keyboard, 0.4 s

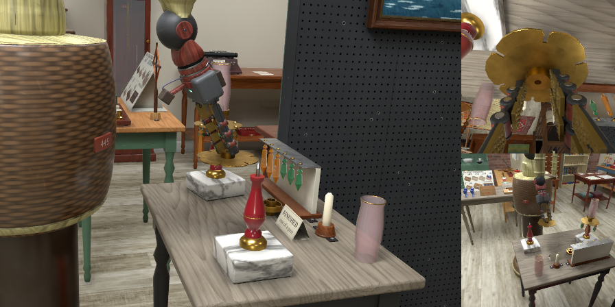R 9 290 1143, 41 89 21, -45 0 89, 31. Base. Camera 524, 1 26 96, 100 -6 0

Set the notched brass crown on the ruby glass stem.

> d33 r48 s67 e15 x9
